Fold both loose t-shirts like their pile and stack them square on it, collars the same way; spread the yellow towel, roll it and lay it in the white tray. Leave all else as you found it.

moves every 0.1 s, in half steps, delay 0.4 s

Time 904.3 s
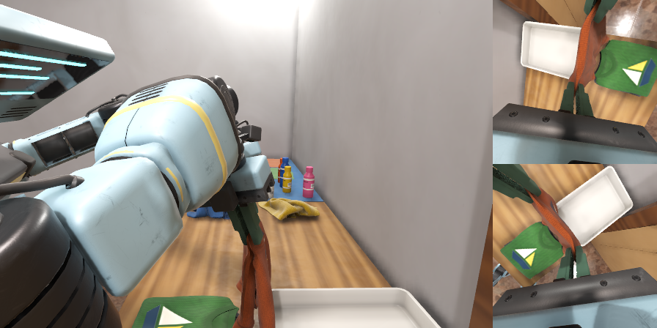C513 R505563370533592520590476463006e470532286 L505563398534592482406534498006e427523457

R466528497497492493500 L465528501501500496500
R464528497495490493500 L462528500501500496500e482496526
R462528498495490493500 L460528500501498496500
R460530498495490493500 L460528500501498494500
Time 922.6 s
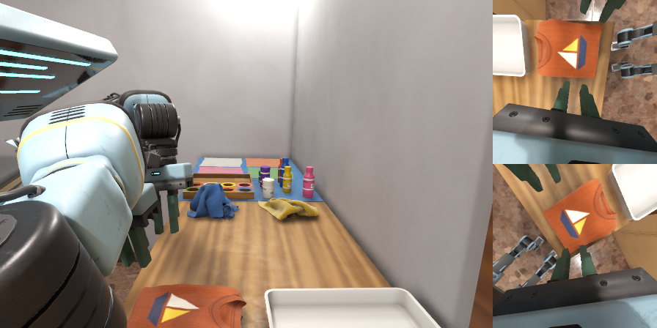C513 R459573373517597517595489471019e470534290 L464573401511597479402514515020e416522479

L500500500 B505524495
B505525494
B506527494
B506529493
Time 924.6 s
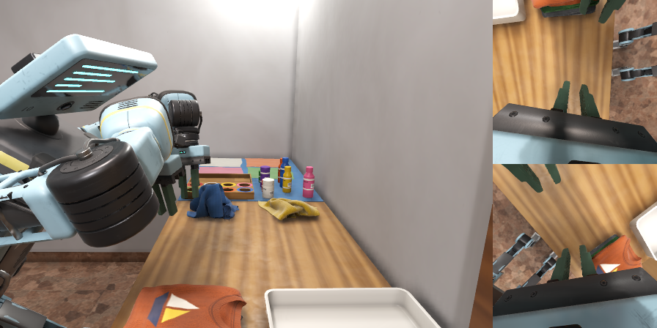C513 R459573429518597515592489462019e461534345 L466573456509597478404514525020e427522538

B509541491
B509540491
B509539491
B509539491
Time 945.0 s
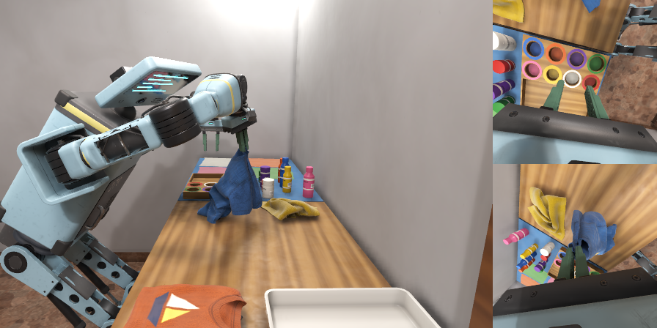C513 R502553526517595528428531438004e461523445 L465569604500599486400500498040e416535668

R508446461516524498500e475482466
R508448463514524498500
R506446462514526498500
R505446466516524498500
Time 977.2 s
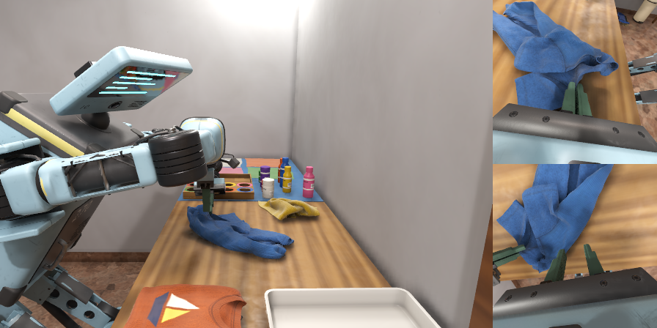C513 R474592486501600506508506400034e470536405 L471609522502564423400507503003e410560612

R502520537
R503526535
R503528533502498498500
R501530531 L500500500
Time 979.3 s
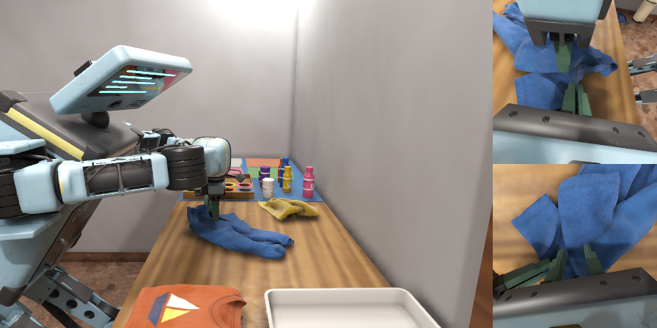C513 R478611510500600504516504401034e468547432 L471609522502564423400507504003e410560612

hold
R500500502500500500492
R499500504
R499500506500500500496
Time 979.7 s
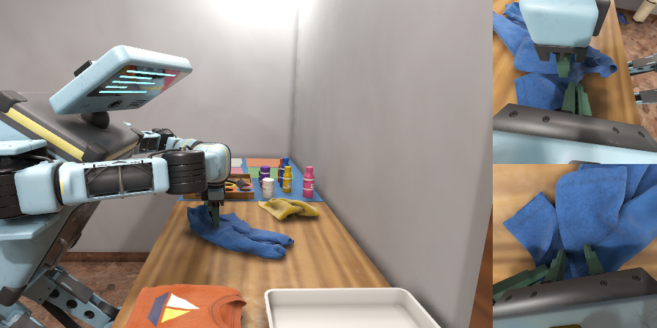C513 R478615510500600504516504401034e468549432 L471609522502564423400507504003e410560612

hold
R501500504500500500494
R501500504
R499500504500500500496
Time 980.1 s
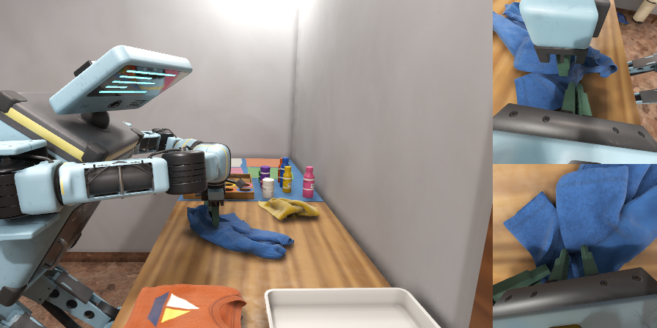C513 R478615511500600504516504401024e468550433 L471609522502564423400507504003e410560612

R497500504
R499500504500500500497
R499500504
R499500504500500500495
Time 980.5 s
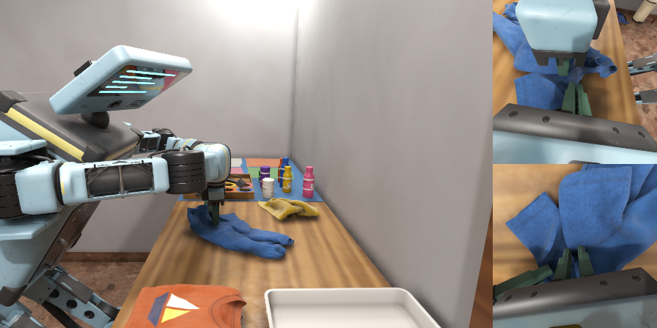C513 R478615512500600504516504401014e467550434 L471609522502564423400507504003e410560612

R499500504
R499500504
hold
hold
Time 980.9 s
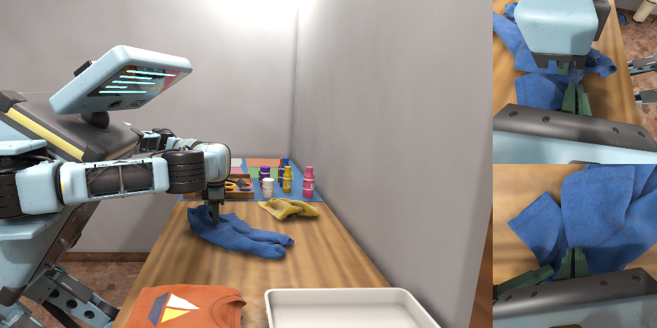C513 R478615512500600504516504401003e467550434 L471609522502564423400507504003e410560612

hold
hold
hold
hold
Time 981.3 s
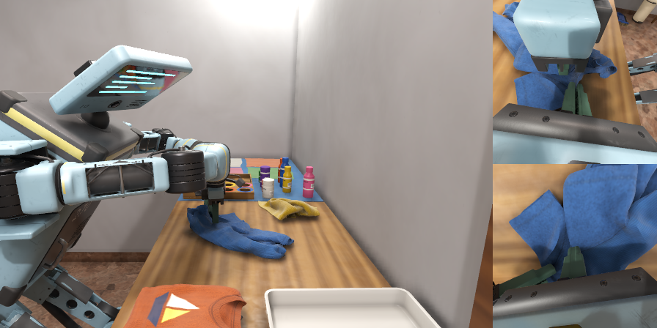C513 R478615513500600504516504401000e467550435 L471609522502564423400507504003e410560612

hold
R502490500500500500510
R502480498500500500509
R500478498
R501484496500500500507
R501492494498500500500
R501498492498500500512
R501500492498500502500
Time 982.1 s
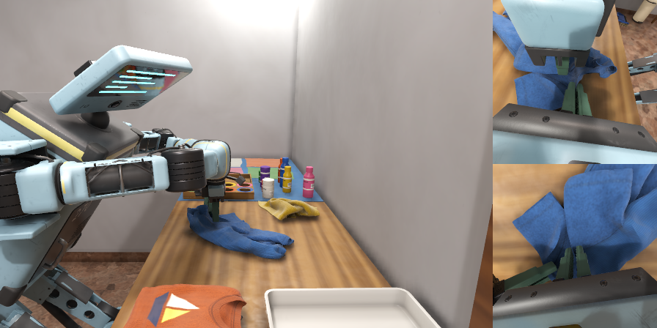C513 R478612513500600504516504401008e467549435 L471609522502564423400507504003e410560612

R502500488498500502507
R502500488498500500500
R502500488498500500507
R502500490496500499500
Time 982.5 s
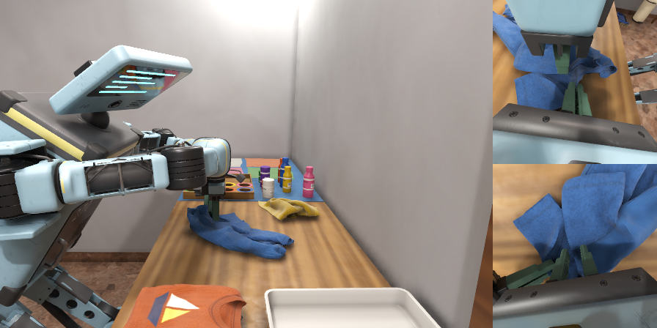C513 R478611512500600503516503401022e467547434 L471609522502564423400507504003e410560612

R501500494
R500500498
R500500498
hold
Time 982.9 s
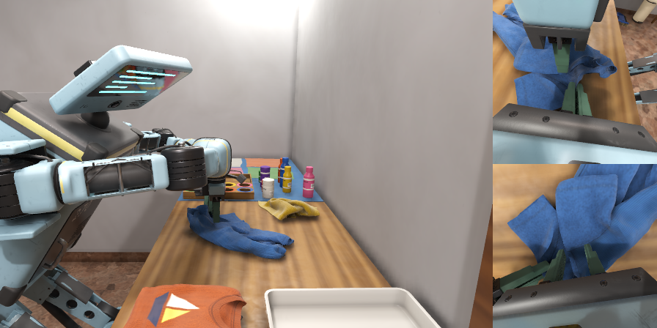C513 R478611509500600501516501401036e468547432 L471609522502564423400507504003e410560612

hold
hold
hold
hold
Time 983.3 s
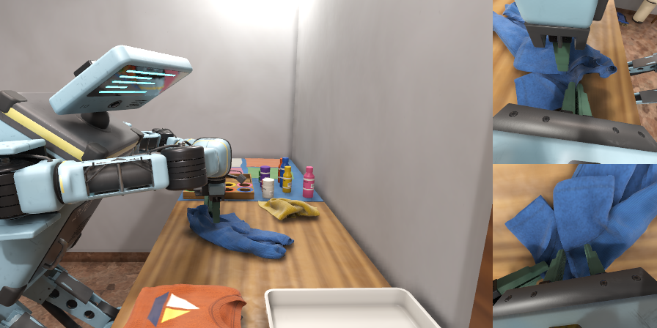C513 R479611508500600500516500401036e468547432 L471609522502564423400507504003e410560612

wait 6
R500510500
R500520498
R500524498
R501524496
R501524496
R500520498
R500512500
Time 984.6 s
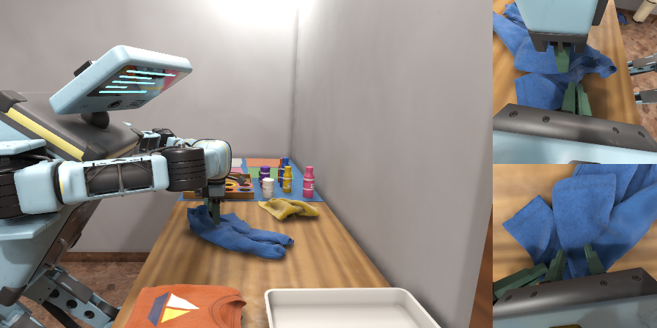C513 R478613508500600500516500401036e468548432 L471609522502564423400507504003e410560612

R500506500
hold
R500504500500500500497
R500504500500500500509
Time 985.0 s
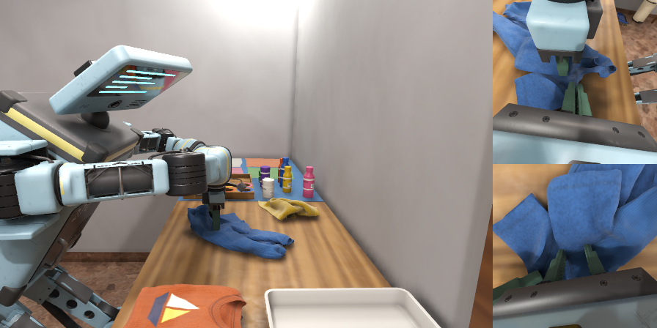C513 R479618508500600500516500401036e468551432 L471609522502564423400507504003e410560612

R500504500500500500496
R500504498
R501504496500500500494
R501504494
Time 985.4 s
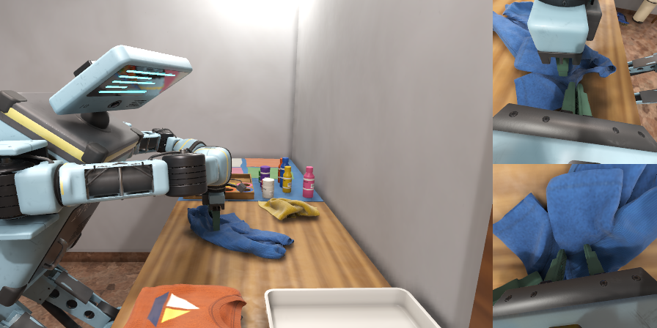C513 R479618508500600500516500401033e468551432 L471609522502564423400507504003e410560612

R501504494500500500494
R501504494
R501504494498500500495
R501504494
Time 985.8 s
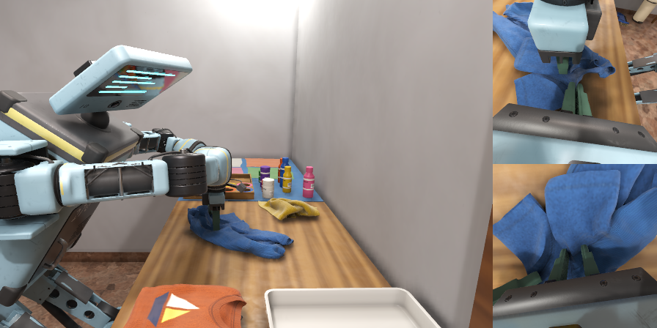C513 R479618507500600500516500401025e468551432 L471609522502564423400507504003e410560612

R501504494500500500495
hold
R501504494500500500497
R501504492
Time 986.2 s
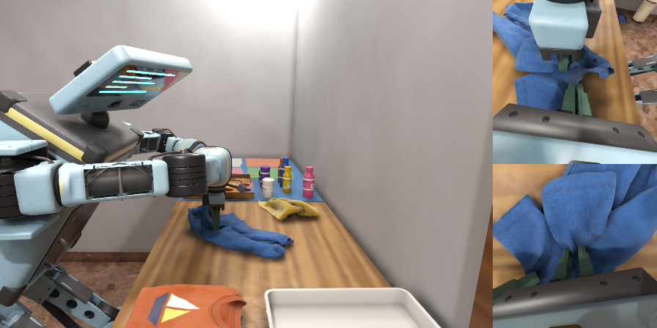C513 R479618507500600500516500401014e468551431 L471609522502564423400507504003e410560612

hold
R503504492
R503504492
hold
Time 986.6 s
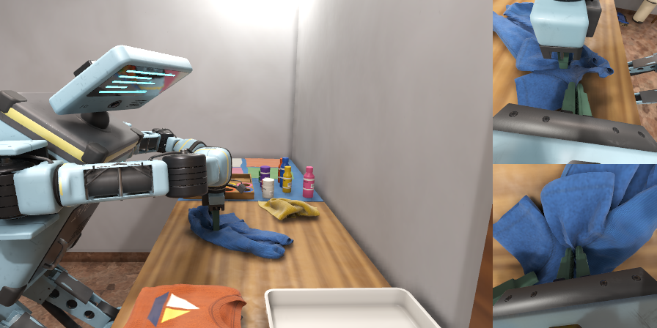C513 R479618506500600501516501401006e469551430 L471609522502564423400507504003e410560612

hold
R501504496
hold
hold
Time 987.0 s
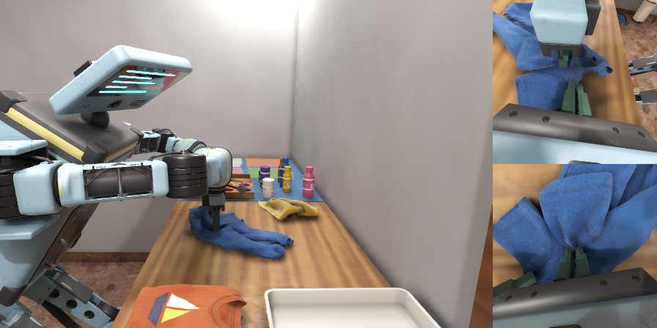C513 R479618505500600501516501401006e469551429 L471609521502564423400507504003e410560612

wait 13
R501490496500502500500
R501478494504502501500
R501470496506504501500
R500468498506504501500
R500468498506504499500
R500470498506506499500
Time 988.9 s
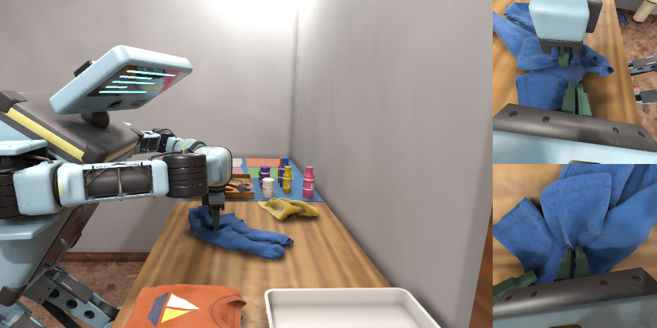C513 R479616505500600502515502401006e469550428 L471609521502564423400507504003e410560612

R498470498506506501500
R500470498506504501500
R500480498
hold
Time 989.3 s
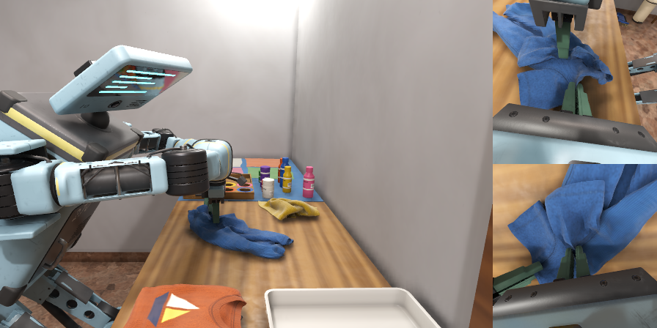C513 R479609505500600507512507401006e470547424 L471609522502564423400507504003e410560612

R500500500
hold
hold
hold
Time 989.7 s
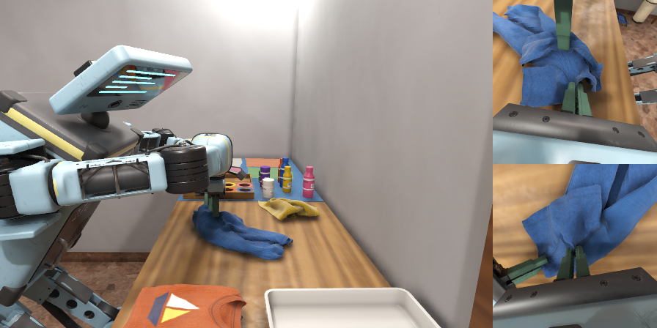C513 R479605504500599511509511401006e470545422 L471609522502564423400507504003e410560612

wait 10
R500500498500504500500
R501498496500508500500
R501498494502508500500
R501498494502508502500
R501496492502508502500
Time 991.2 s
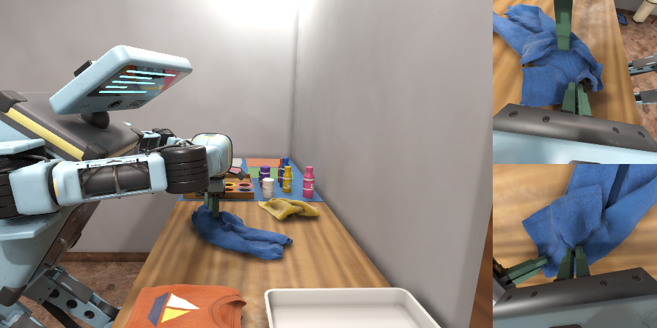C513 R479605504500599511509511401006e470545422 L471609522502564423400507504003e410560612

R502496490500508500497
R502496488500506500500
R500496486502506500500
R500494484502508502509
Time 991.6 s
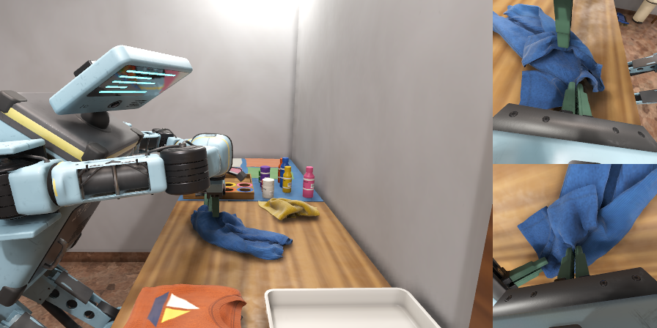C513 R479604503499599512502512401004e470545420 L471609522502564423400507504003e410560612

R502494484502508502500
R502494484502508502500
R501492482502508500500
R501492478500508500500
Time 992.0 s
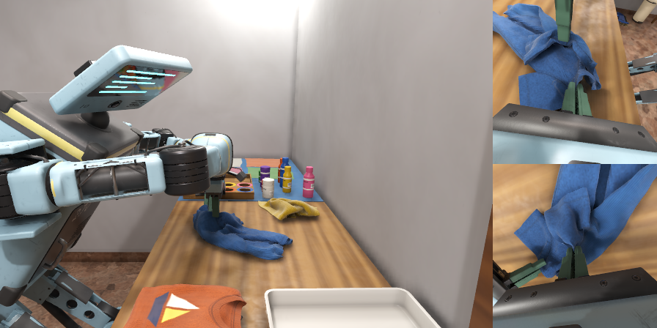C513 R479604500500599513497513401003e471545417 L471609522502564423400507504003e410560612

R503492480500508500500
R502496488
hold
hold
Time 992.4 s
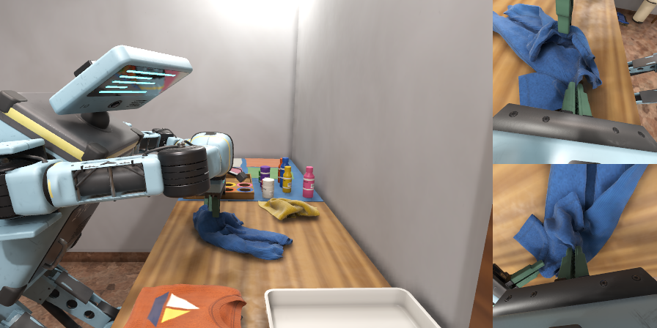C513 R480602497500599514491514401003e471544413 L471609522502564423400507504003e410560612

hold
hold
hold
R501492482502510500490 L502488498506498501500
R501484466504520501500 L507476497510496500500
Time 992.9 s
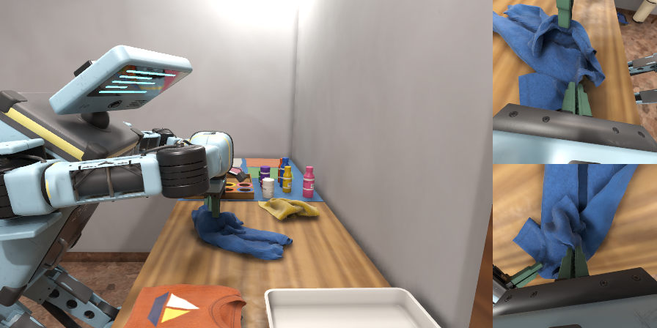C513 R480601494500599514488514402003e471543410 L471609522502564423400507504003e410560612

R504480458504526501500 L509470493512496498500
R504480460502526500500 L511470496510496500500
R504478462502524500500 L512470498510494500500
R503476464502526500500 L513470496510494500500e517478495
R503476464502526500500 L513468492512496498500e521476493
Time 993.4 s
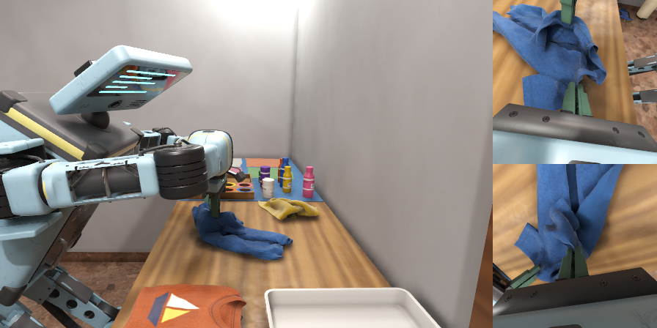C513 R480599490501599515479515404003e471542406 L472606521503568427400507502003e411559612

R503474464502524500500 L515466494512496498500e524484489
R505472464502524500500 L515464494512496500500
R505472466502526500500 L517464495510494500500
R505472466502526500500 L517464495510494500500
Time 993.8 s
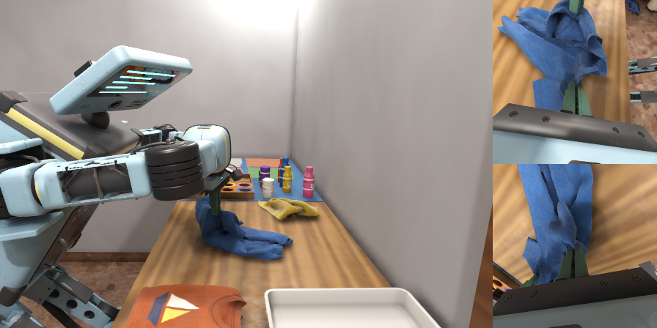C513 R481594482504599516461517410003e470540396 L474599520506574432400508499003e414556611

R507470469504524501500 L517462493510496498500
R508468471504524499500 L519462493511496496500
R510468471505524497500 L519460493509494493500
R514464472505524495500 L521458493507494493500
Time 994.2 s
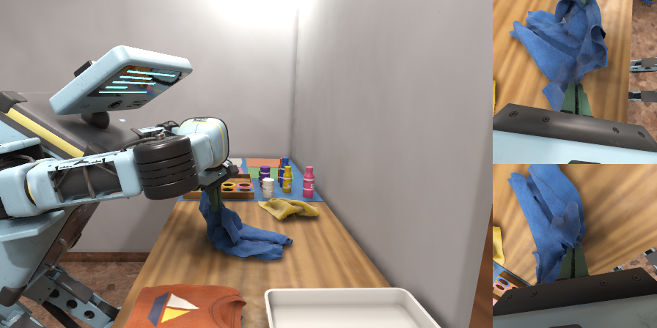C513 R482588474507598517444518419003e468536389 L478592519509579439400508497003e419552609

R517460470505522495500 L524456491507494491500
R521460471505522495500 L526454490509494491500e523470483
R523458471505522495500 L528452488509494491500e528466478
R525454471505524495500 L530452488509494491500e525468480
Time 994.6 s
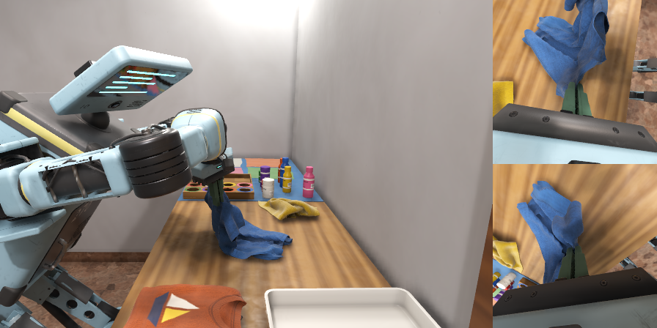C513 R484581468512598519431522431003e466533382 L482583517514583446401512494003e424548606

R528454474505524493500 L530452490507494491500
R530454476505522493500 L532452491507494491500
R530454476505522495500 L532452491507494491500
R532452477507524495500 L532450489509494491500
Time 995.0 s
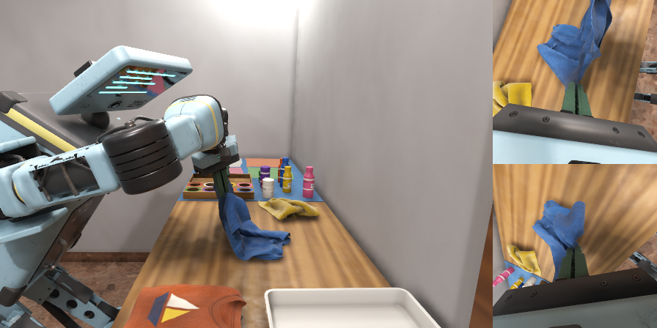C513 R489572461519596520422527444003e463529376 L487573515521585452402519491003e429542603

R532454479507524495500e487476494 L532452489509494491500
R532454479505522493500 L532452491509494491500
R531454481505522493500 L534454491507494493500e519462469
R531456482505524495500 L533454493507494491500e514464472
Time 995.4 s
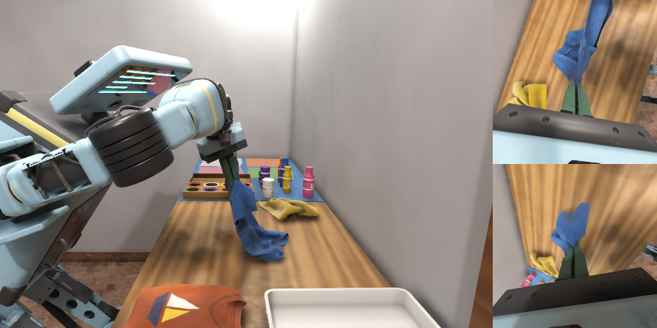C513 R496562456527594519415532459003e460525373 L494562513528586458404526488003e434537598

R531456484505522495500 L533456493509494491500
R530458486505516495500 L531458495507496491500
R530460488503510492500 L531458495505496493500
R530460488503508492500 L531458495505496493500
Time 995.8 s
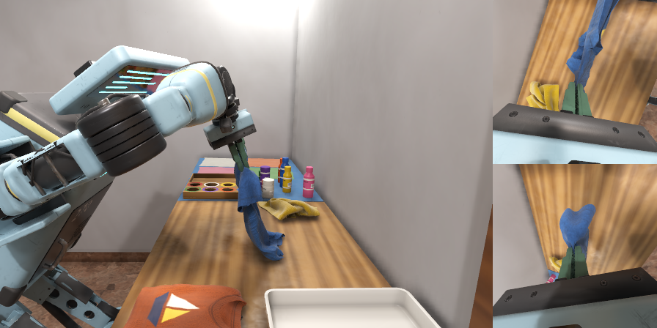C513 R503552452534592518411538476003e457521371 L501552511535587465406532486003e439529591

R530460488503508492500 L533458495507498491500
R532462487503508494500 L533460495507498491500
R532462487503508494500 L533460495507498493500
R534460489503508492500 L535460495505498493500
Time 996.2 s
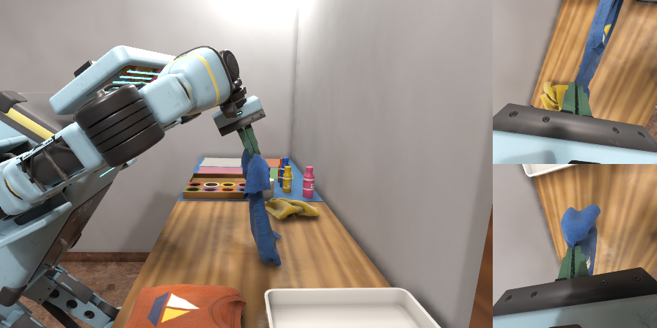C513 R509543449540590517410542487003e456518373 L508543509541587471409538485003e443524585

R534462491503508492500 L533462495505496493500e507474469
R534462491503508492500 L535460497507496491500
R534462491503508492500 L535460497507498491500
R536462491503508492500 L535462497505498491500
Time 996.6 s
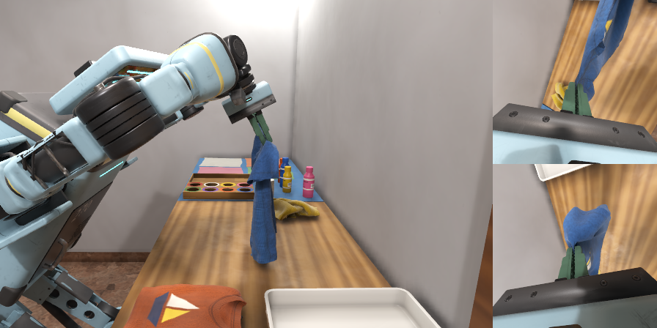C513 R516535446545588517412546493003e456515374 L515534508545586476411543486003e446519578

R538462492503508492500 L535462497505498493500e518494462
R537462494503508492500 L536462500507498493500
R537464496503508494500 L539466498507496491500
R537464496503508494500 L536464500507496491500
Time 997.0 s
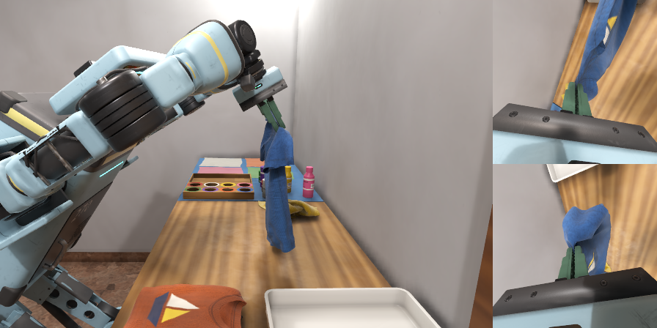C513 R524526445550585517414551499003e456513378 L523526507551584480414549487003e448514571

R535464497503506492500 L535466499505498493500
R523478497501504494500 L522478501503498494500
L508492501503498496500
hold
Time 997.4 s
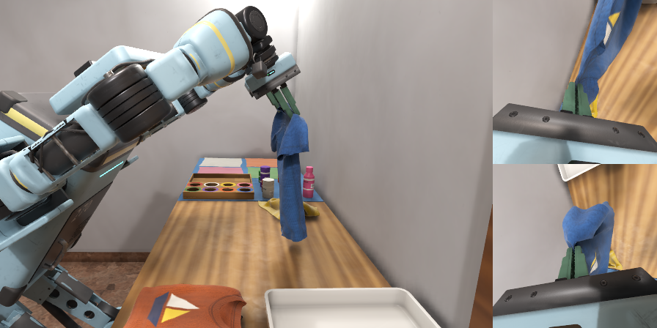C513 R532519444554582516416554506003e456510383 L531518506555582484417554488003e451512562

hold
R500500498
hold
hold
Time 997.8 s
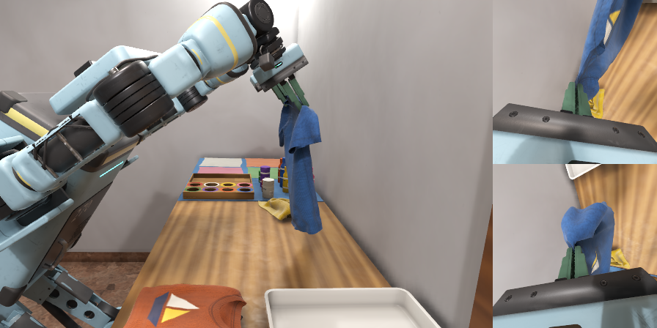C513 R536515443557581516418557508003e456508388 L535514506558581487418556488003e452510556

hold
hold
hold
hold
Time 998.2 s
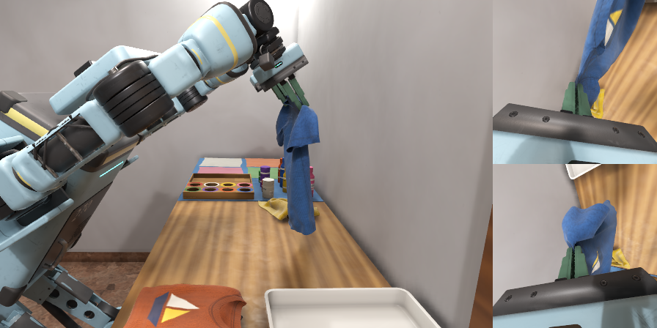C513 R536515443557581516418557508003e456508388 L535514505558581487418556488003e452510556

hold
hold
hold
hold
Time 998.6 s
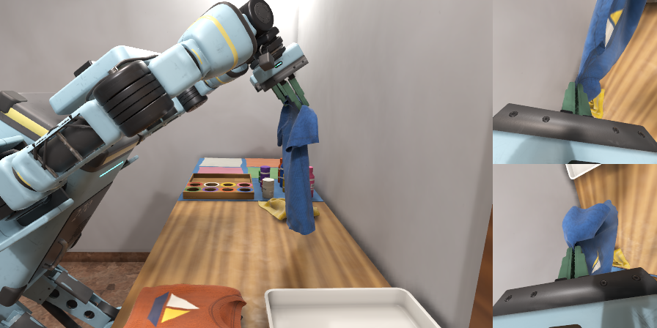C513 R536515443557581516418557508003e456508388 L535514506558581487418557488003e452510556

hold
hold
hold
hold
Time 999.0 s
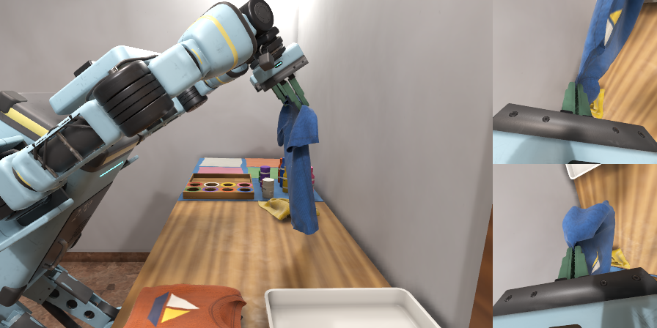C513 R536515443557581516418557508003e456508388 L535514506558581487418557488003e452510556

hold
hold
hold
hold
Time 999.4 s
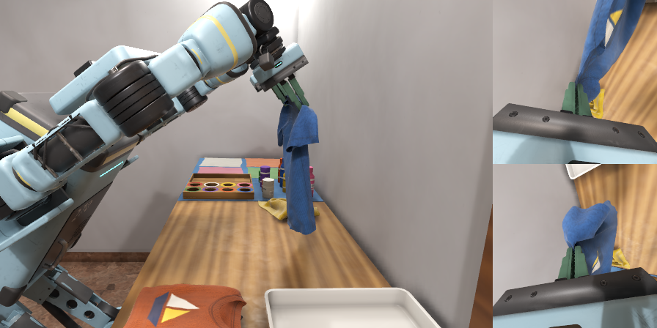C513 R536515443557581516418557508003e456508388 L535514506558581487418557488003e452510556

hold
hold
R503502496 L503500505
R507502493 L507500507
